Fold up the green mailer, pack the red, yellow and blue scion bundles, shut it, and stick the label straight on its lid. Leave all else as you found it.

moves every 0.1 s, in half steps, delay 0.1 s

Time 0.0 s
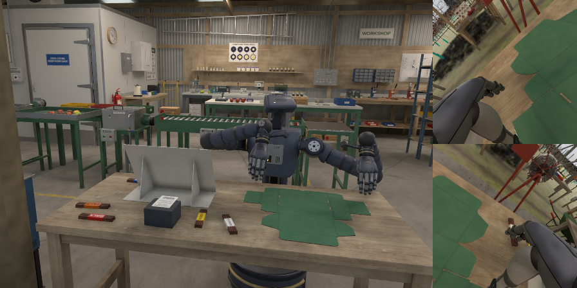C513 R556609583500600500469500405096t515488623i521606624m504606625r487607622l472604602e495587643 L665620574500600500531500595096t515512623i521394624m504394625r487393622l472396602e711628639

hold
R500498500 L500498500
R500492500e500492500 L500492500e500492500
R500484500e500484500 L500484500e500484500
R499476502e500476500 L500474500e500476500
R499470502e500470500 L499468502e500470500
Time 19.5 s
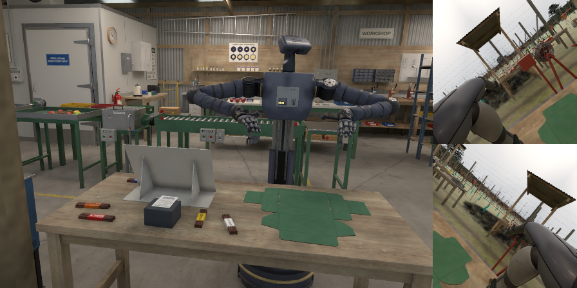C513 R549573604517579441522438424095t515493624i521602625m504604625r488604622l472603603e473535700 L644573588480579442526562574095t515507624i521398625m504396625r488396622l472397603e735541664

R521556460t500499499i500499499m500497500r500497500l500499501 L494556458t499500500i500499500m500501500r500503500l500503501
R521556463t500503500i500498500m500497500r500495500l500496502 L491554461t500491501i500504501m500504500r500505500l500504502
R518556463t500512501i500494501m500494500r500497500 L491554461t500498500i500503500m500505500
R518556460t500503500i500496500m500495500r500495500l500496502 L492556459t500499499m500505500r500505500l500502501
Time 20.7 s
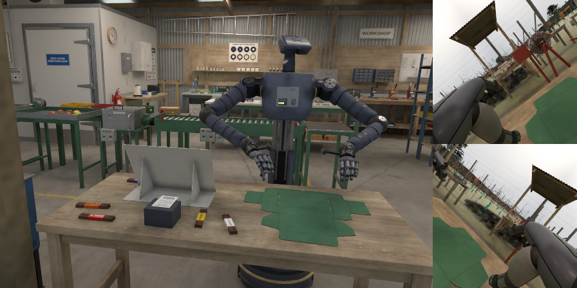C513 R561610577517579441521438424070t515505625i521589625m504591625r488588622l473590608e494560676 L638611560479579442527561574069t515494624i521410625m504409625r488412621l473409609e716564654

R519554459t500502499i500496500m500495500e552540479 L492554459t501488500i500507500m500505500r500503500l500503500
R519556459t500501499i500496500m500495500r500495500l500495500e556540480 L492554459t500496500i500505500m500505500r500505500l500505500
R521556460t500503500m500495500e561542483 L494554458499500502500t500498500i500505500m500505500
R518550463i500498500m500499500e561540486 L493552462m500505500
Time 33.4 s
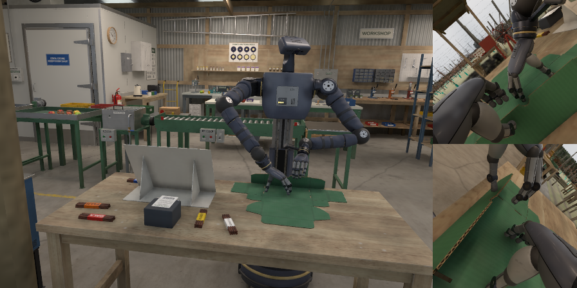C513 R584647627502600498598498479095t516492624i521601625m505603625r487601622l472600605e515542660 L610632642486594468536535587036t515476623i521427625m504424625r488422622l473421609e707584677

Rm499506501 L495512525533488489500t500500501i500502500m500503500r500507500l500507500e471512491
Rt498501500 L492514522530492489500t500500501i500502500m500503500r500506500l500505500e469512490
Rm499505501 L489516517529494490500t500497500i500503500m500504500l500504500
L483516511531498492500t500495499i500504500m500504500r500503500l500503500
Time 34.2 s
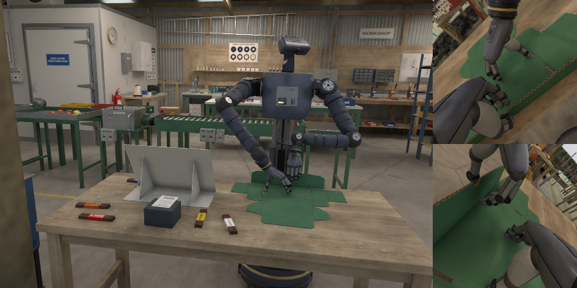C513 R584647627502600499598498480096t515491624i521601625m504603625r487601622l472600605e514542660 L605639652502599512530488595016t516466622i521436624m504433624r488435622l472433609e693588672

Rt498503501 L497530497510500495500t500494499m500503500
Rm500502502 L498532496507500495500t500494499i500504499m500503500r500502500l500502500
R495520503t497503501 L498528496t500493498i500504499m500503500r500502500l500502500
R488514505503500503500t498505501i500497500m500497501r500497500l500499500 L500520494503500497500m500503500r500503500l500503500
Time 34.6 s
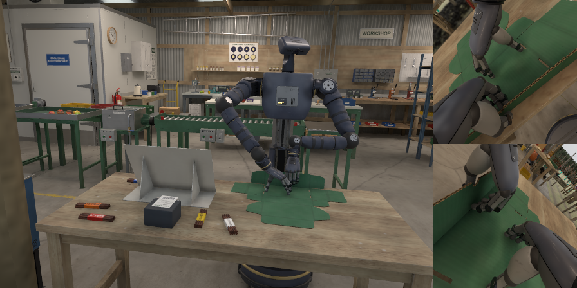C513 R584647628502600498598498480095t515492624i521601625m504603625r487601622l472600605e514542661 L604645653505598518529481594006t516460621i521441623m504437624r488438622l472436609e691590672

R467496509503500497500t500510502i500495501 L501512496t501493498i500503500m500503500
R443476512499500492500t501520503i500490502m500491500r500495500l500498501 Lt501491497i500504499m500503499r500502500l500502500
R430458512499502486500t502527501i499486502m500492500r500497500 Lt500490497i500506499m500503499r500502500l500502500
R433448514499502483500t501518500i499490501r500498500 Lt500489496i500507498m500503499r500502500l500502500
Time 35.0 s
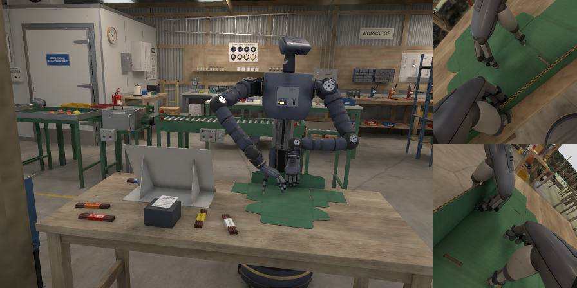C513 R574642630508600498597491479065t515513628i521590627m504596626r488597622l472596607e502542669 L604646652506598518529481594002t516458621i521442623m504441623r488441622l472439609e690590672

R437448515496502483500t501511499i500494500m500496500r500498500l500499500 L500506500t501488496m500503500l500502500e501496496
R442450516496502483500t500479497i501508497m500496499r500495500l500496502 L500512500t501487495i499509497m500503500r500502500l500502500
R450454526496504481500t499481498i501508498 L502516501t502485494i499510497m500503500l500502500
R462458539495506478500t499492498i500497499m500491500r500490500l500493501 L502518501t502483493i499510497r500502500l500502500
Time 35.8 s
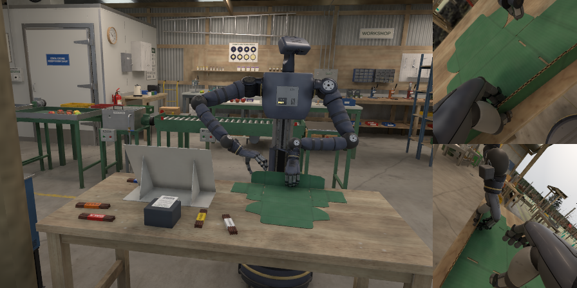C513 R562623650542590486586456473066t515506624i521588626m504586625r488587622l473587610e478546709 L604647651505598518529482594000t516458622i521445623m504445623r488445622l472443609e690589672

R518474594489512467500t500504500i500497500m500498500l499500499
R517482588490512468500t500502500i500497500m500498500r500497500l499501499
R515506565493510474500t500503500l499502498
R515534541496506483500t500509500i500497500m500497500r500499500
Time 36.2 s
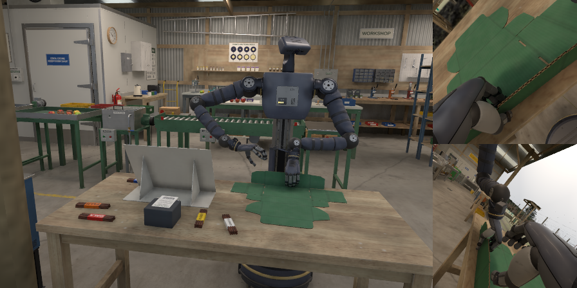C513 R566618666557579476573438471058t515511624i521584626m504584625r488584622l473583611e476548726 L604647651505598518529482594000t516458622i521445623m504445623r488445622l472443609e690589672

R513558519498502490500t500499500i500499500m500499500l499503499
R512570505l500502499
R507548501m500501500
R503518500
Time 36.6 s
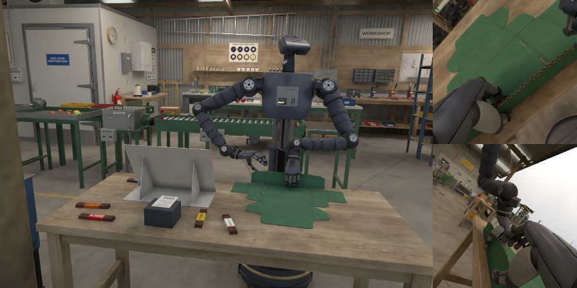C513 R568630670561574474568433471056t515511624i521583626m504582625r488584622l472586609e480559728 L604647651505598518529482594000t516458622i521445623m504445623r488445622l472443609e690589672

hold
hold
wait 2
R500500497
R498500496
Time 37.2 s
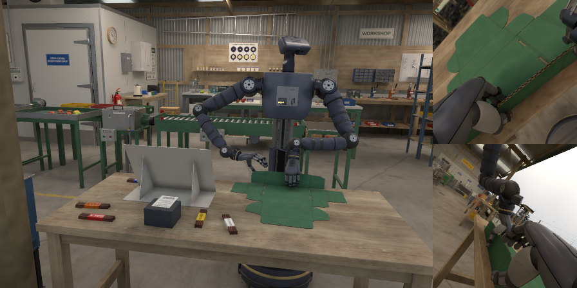C513 R568631670561575474568433470057t515511624i521583626m504583625r488584622l473586609e480559728 L604647651505598518529482594000t516458622i521445623m504445623r488445622l472443609e690589672

hold
hold
hold
R491506474500502500500t500503500i500499500m500499500r500498500l500498500
R483510449500504500500t500509500i500496500m500498500r500497500l500497500 Lm500501500
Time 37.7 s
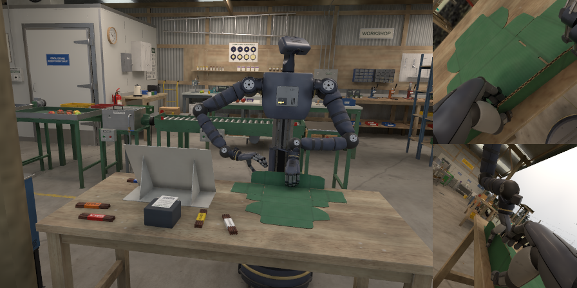C513 R568631670561575474568433470057t515511624i521583626m504583625r488584622l473586609e480559728 L604647651505598518529482594000t516458622i521445623m504445623r488445622l472443609e690589672

R482508435500500500500t500503500i500499500m500499500
R486506436500494500500t501510499i500495499m500496499r500497500l500497500
R495506438500488500500t501517497i500490499m500493499
R505504441500484500500t500518497i500490499m500493499r500496500l500496500
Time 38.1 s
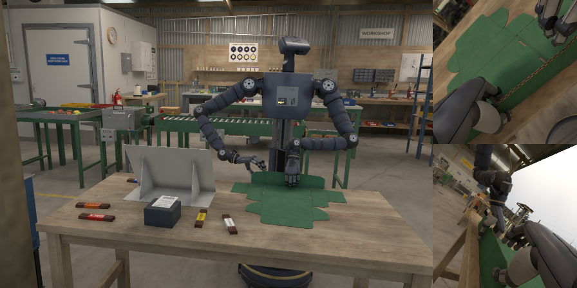C513 R565632656562574475569433472045t516519624i521578625m504580625r488580622l473582609e483562718 L604647651505598517529482594000t516457621i521444624m504444623r488445622l472443609e690589672

R517502446500482500500t500520495i500489498m500492499 Li499510496r500504498
R527504452500484500500t498491502i500501501m500498501r500496500l500495500
R537504463500484500500m500499501r500496500
R543504474500484500500t498488503i500502501m500498501r500496500l500495500
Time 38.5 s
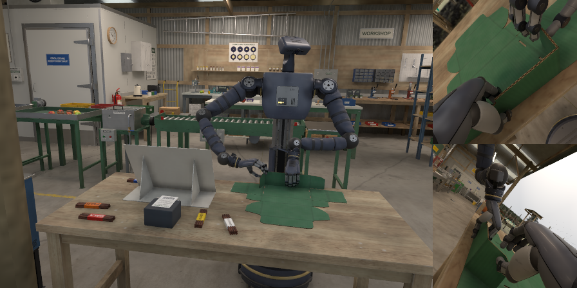C513 R569633646565574483572433481028t517529623i521570625m504573625r488576622l472577609e488565706 L604647651505598517529482594000t516457621i520444623m504444623r487446621l472443609e690589672

R550506484502484501500t499503500m500500501r500493500l500494500
R552504494499484502500t500510498i500496499m500500499
R550504508499484502500m500501499
R547504519500484500500t500507499i500497500m500499500r500498500l500498500 Lt503481491r501502499
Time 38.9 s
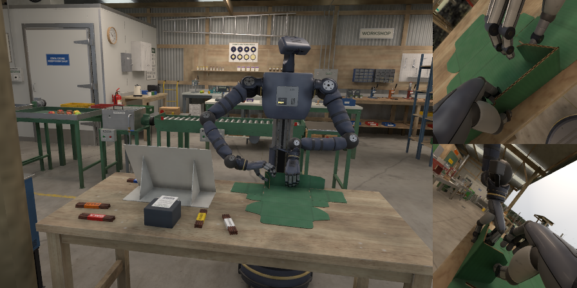C513 R578634643566575490574433489031t515525624i521570625m504572625r488569622l472571609e493567699 L604647651505598518529482594000t516457621i520444623m504444623r487446621l472443609e690589672

R538504527501486498500
R529502527500488500500i500499500m500499500r500499500
R516502519t501504499i500497499m500498499
Rt501505499i500497499m500497499
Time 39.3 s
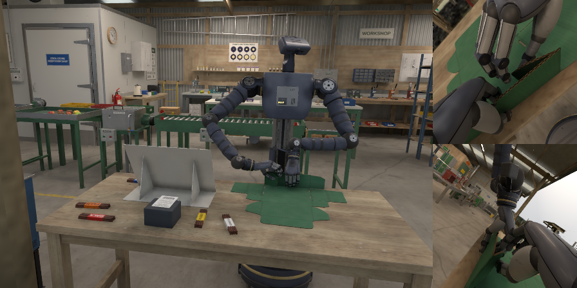C513 R587635649566575498575434497023t515531623i521567625m504571625r488567622l472569609e496569695 L604647651505598517529482594000t516457621i520444623m504444623r488446621l472443609e690589672

Rt501506499i500497500 Lr500501500
Rt501506499i500497500m500498500
Rt501506498i500497499m500498500
Rt499491502i500502501m500498501
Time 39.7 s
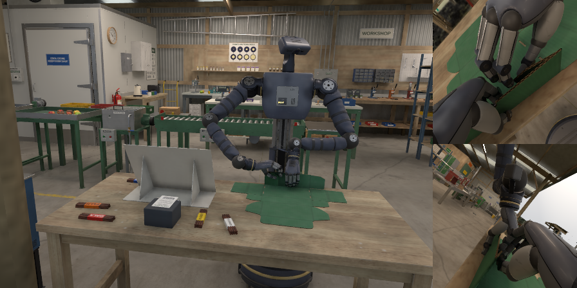C513 R587635650566575498575434497015t516536622i521564624m504568624r488567622l472569609e496569696 L604647651505598517529482594000t516458621i520444623m504444623r488446621l472443609e690589672

Rt499488503
R492494491500504500500t499484503i500505501m500501501r500502500l500502500
R477480475500508500500t500489501
R459466468501512498500t501490500i500505500m500504500r500504500l500504500
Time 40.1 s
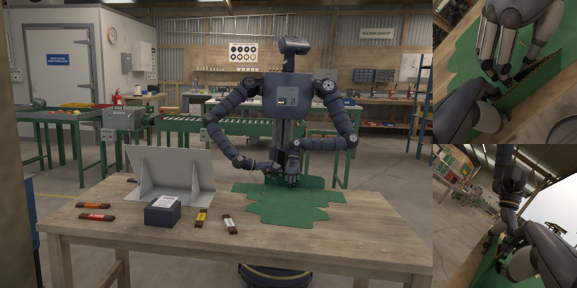C513 R586634648566575496575434496028t514524625i521567625m504567625r488568622l472570609e494567696 L604647651505598517529482594000t516458621i520444623m504444623r488446622l472443609e690589672

R449454473501516498500
R443452478500518500500t501499500i500505500m500504500r500504500l500504500 L503504505
R438458474498520499500t500503500i500503500m500503500 L503486505499500502500
R434474463498526496500t500502500i500504500m500504500r500504500l500504500 L503466505496500505500t502480490i500512496m500504499r500502499l500501500
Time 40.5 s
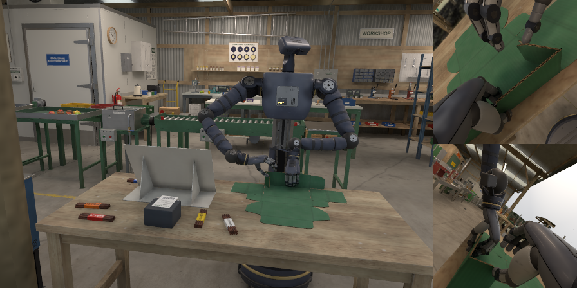C513 R574624642566575488573433487039t515518625i521572625m504572625r488572622l472574609e487561702 L604646652505598518529481594000t516457621i520444624m504443624r488445622l472443609e691589672

R432490450498532493500i500502500 L502450504495500506500
R431502442496534492500t500498500i500503500m500504500r500504500l500504500 L502448501493500505500
R431506439495534490500 L500450500493500505500t502479490i499514495m500505498l500501500e509490489
R429506438495536493500t500496500i500504500m500503500r500503500l500503500 L500462500495500503500
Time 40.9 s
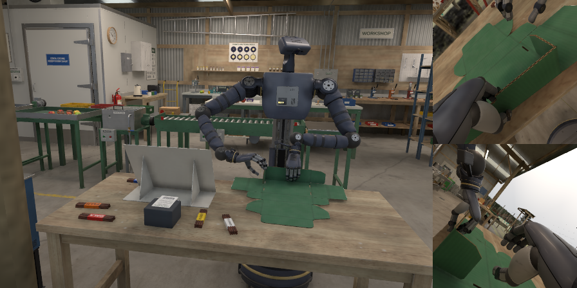C513 R561622632565571474566430474041t515519625i521575625m504575625r488576622l472578609e485561707 L604637652502599514530486594000t516457621i521444624m504444624r488445622l472444609e693588672

R431506436495536493500m500502500 L500482500
R438512443495532493500t500497500i500503500m500503500r500503500l500503500
R449522452497526495500 L500500500500500500500
R463534463498520496500t500498500
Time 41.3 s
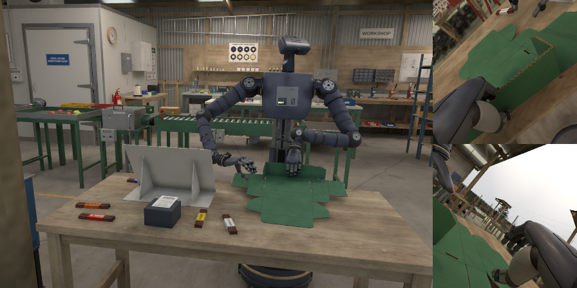C513 R546623618560566455554425461049t515515625i521579625m504579625r488579622l472581609e487565709 L604632652500599511530489595000t516457622i520444625m504444624r488445622l472445609e693587670

R478546473500514497500i500501500
R490558484498508499500
R498566490
R511556493
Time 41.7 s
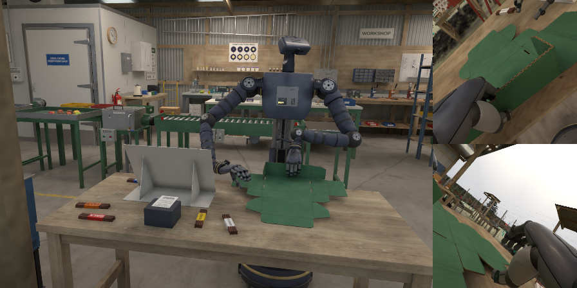C513 R540634612556564448547423456052t515513625i521580625m504580625r488580622l472583609e496574705 L604632652500599511530490595000t516457622i520444625m504444624r488445622l472445609e693587670

R528534492
R542516491e519510484 L502502501i500515494m501505498l500501500
R547506490 L502506501
R543498489 L500518500504500498500
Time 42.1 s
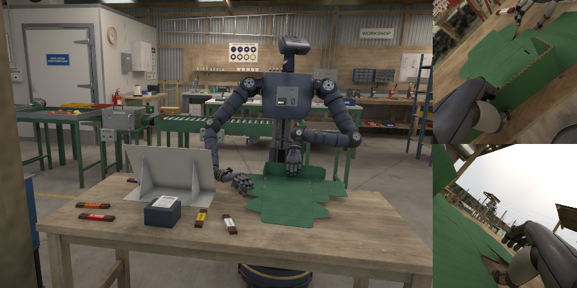C513 R545641610556564448547423456052t515513625i521580625m504580625r488580622l472583609e500577702 L604632652500599511530489595000t516457622i521444625m504444624r488445622l472445609e693587671

R532492493502500501500 L498536499507500495500
R518488497502500501500 L498548499507500495500t501479490r500501500
R508484499502500501500 L497552500508500494500
R507480498505500504500 L497548500507500495500
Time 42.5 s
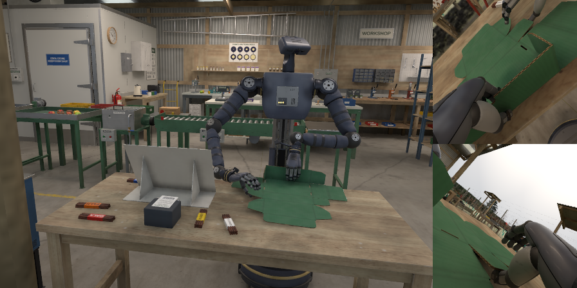C513 R552640608556565449548424455052t515513625i521580625m504580625r488580622l472583609e501578701 L604640652502599515530485594000t517457622i522444625m505445624r488446621l472446609e692588672

R514476496506500508500t501501499 L500540500505500497500r500503499
R529472493509500511500 L501528498503502497500e495500496
R544470488512500513500
R557476482514500514500 L503516503t502478490i498512495r500502499
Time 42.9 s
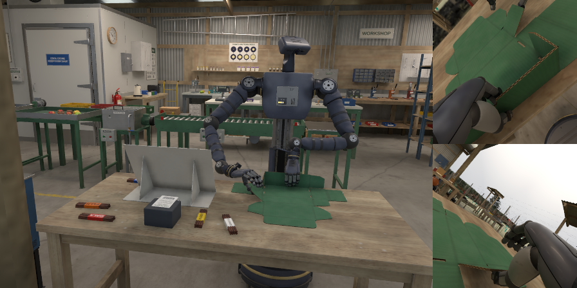C513 R557634608551572453552430451053t514512624i521580625m504580625r488580622l472583609e496572700 L604646652505598518530482594000t517459622i522446624m505446623r487448621l472446609e690589672

R561486481516500516500
R562498482514500517500
R561510481513500516500t501502501 L504516501
R557522482512500513500
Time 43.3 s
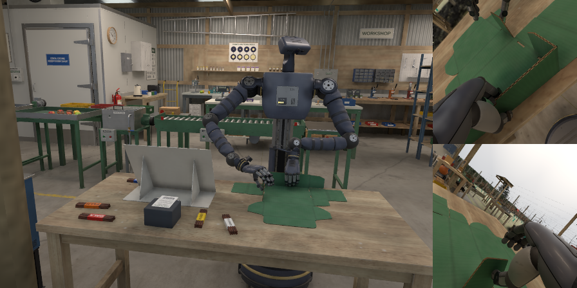C513 R569633604542582461560443444053t515513624i521580625m504580625r488580622l472583609e498568692 L604646652505598518530482594000t516459623i521446624m505446623r487448621l472446609e690589672

R547532485512500513500
R536536488511500512500
R527538489509500511500t501502500
R518530491508500506500
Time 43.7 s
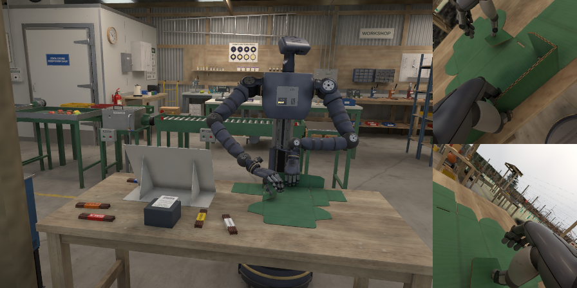C513 R578639602534589468565454440051t515514625i521580625m504580625r488580622l472583609e505568682 L604646652505598518530482594000t517459623i521446624m505447623r487448621l472446609e690589672

R507514495505500504500
Rt501500500
hold
Rt501498500
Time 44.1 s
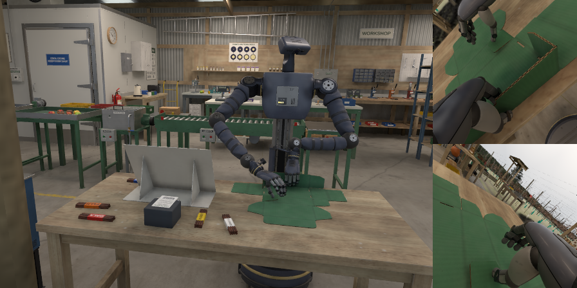C513 R580641601531591471566458438049t515516624i521580625m504580625r488580622l472583609e506566680 L604646652505598518530482594000t516459623i520446624m505446623r487448621l472446609e690589672

R497494500497498495500
R488468505492496491500t501497500
R473446511491496489500t501496500i500501500m500501500r500501500l500501500 L504510501
R462438520491496489500 L503500503
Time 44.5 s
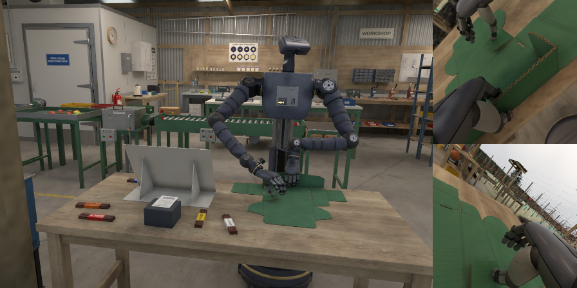C513 R578637602535588469566453441051t516514624i521580625m504580625r488581622l472583609e501565684 L604646652505598518530481594000t517459623i521446624m505447623r487448621l472446609e690589672

R452436532491498489500t500497500i500502500m500502500r500502500l500502500 L504484501499500502500
R440438543492500491500t499499500 L504462501496500505500
R434446557492500491500 L503452503493498505500
R432460568493498489500 L500456503493498505500
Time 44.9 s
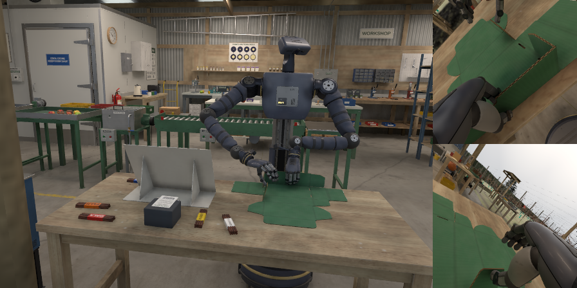C513 R569625608541584464563446445056t516511624i521582625m504582625r488582622l472585609e491561694 L604643652503598517530483594000t517458623i521445625m505446624r487448621l472446609e692589672

R433480577492498488500t500501500 L500470503496500505500t502479490m500505498r501503499
R432494581492500488500
R432500584492500488500i500499500m500499500r500499500l501499500 L501498498
R433500585489500488500
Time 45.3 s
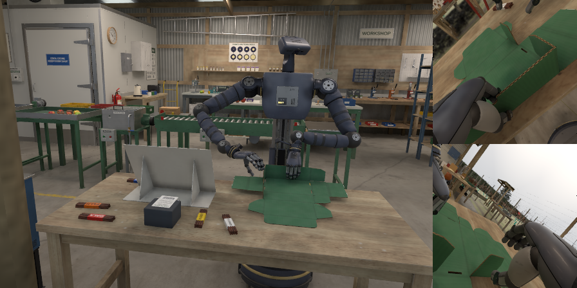C513 R552618627548577459558437449056t515512624i521582625m504582625r488582622l472585609e480556718 L604636652500599514530487594000t517458623i521445625m504446624r488448621l472446609e693588672

R433502585489500488500t500503500i500498500
R432502587492500488500t500501500i500499500l500499500
R436506579492500488500m500499500r500499500
R444514570492500491500
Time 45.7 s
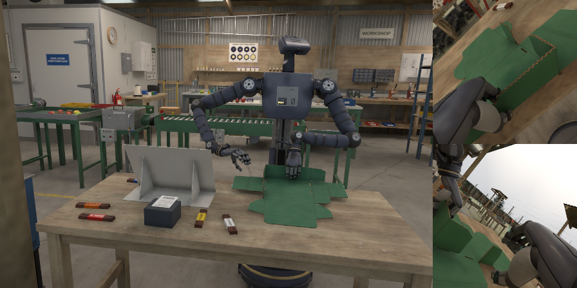C513 R540618643553571453553429454053t515513624i521581625m504581625r488582622l473584609e477551730 L604636652500599514530487594000t517458623i521445625m504446624r488448621l472446609e693588672

R456530555495500493500
R471544538497498495500 L500500500
R482556521
R490566512
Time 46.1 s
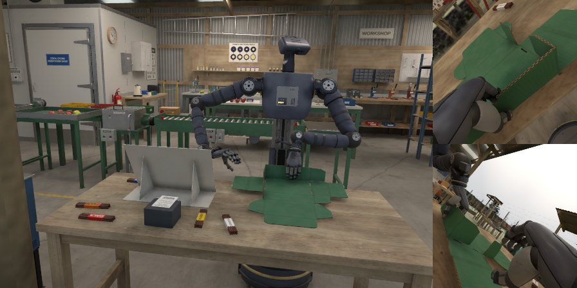C513 R530625656558565450549424458053t515513624i521581625m504581625r488581622l473583609e478553734 L604636652500599514530487594000t517458623i521445625m504446624r488448621l472446609e693588672

R494570508
R496570505e525550479
R508554491
R528526474
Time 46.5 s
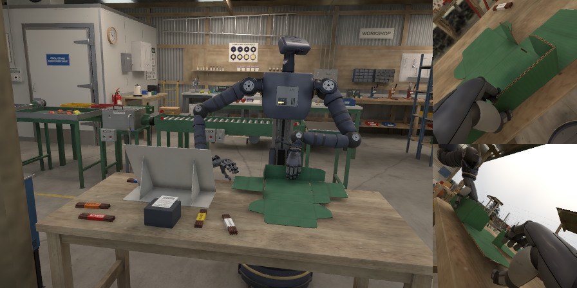C513 R528638658558565450549424458053t515513624i521581625m504581625r488581622l473583609e482561732 L604636652500599514530487594000t517458623i521445625m504446624r488448621l472446609e693588672

R541508464 L500504500
R545502459 L500508500
R541494464 L500520500503500497500e494500495
R529480475 L498538499506500492500
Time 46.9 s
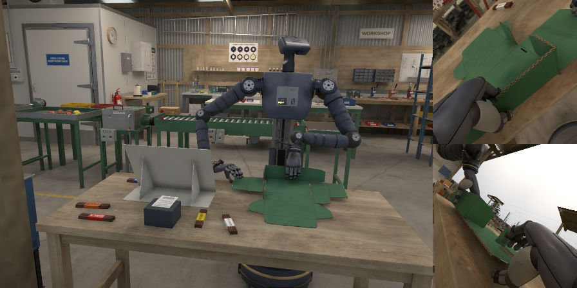C513 R537642649558565451549424458051t515514624i521581625m504581625r488581622l473583609e486567727 L604637652501599514530487594000t517458623i521445625m504446624r488448621l472446609e693588671

R520466486502502501500 L498548499508500494500
R516456493502502504500t499500500 L499548502507500495500
R525446495506500508500 L502536501
R539434491511500512500 L502518501
